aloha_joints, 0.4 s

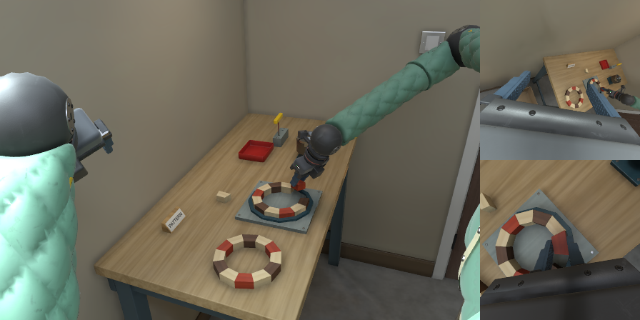R joints 71 75 -103 125 -146 65 91, 630 -436 890, 47 -18 -87, -37 -93 0, 27. L joints 38 42 -11 127 -113 90 32, 711 255 1271, 57 -49 -66, -39 -87 31, 110. Torso joints 789. Base. Camera 227 547 1539, 47 -75 -47, -86 -51 -5
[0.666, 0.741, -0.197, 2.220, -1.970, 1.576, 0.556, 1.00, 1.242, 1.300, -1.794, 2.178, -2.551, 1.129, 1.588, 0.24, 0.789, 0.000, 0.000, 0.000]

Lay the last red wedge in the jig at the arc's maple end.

[0.666, 0.741, -0.198, 2.220, -1.970, 1.576, 0.556, 1.00, 1.222, 1.291, -1.796, 2.162, -2.571, 1.115, 1.599, 0.00, 0.789, 0.000, 0.000, 0.000]
